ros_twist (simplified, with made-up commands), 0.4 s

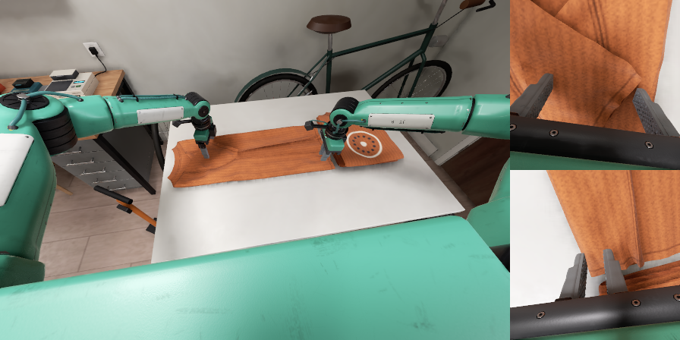R 534 -347 77, 1 0 -100, 99 -14 1, 21. L 679 105 46, 2 1 -100, 98 -22 2, 98. Base. Head -9 56. Camera 126 -12 650, 55 -8 -83, -15 -99 0

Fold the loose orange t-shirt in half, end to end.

right_twist: {linear: {x: 0.001, y: 0.108, z: 0.024}, angular: {x: 0.01, y: 0.04, z: -0.31}}
right_gripper: {position: 0.028}
left_twist: {linear: {x: 0.006, y: 0.005, z: 0.032}, angular: {x: 0.01, y: 0.04, z: -0.14}}
left_gripper: {position: 0.095}
cmd_vel: {linear: {x: 0.000, y: 0.000}, angular: {z: 0.000}}
head: {pan: 0.00, tilt: 0.00}
